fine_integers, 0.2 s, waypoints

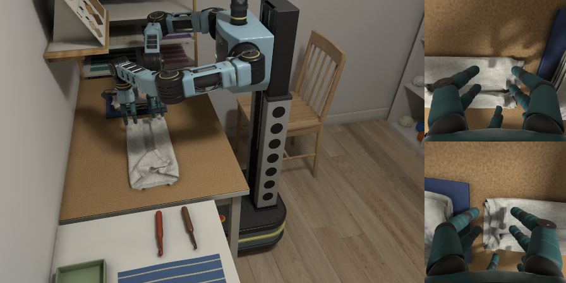R 394 -30 832, 3 3 -100, -14 99 3, 50, tips 19 -33 131, 19 33 131, -19 33 131, -19 -33 131. L 502 17 842, -4 3 -100, 1 -100 -3, 52, tips 18 34 131, 19 -34 131, -19 -34 131, -19 33 131. Base. Camera 432 1284 1640, -17 -78 -60, -98 21 0
39357,-3008,83191,-2214,31028,429,5023,1855,-3341,13080,1857,3303,13120,-1857,3311,13096,-1857,-3302,13075,50191,1664,84191,-31114,-152,558,5168,1847,3410,13105,1857,-3378,13112,-1857,-3359,13100,-1857,3340,13090,0,0,0

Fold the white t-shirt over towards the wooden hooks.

39454,-3042,83139,-2218,31029,450,5086,1855,-3364,13082,1857,3317,13125,-1857,3320,13101,-1857,-3399,13075,50316,-1664,83127,-31124,-148,426,5208,1847,3432,13106,1857,-3372,13115,-1857,-3398,13103,-1857,3378,13093,2,6,4
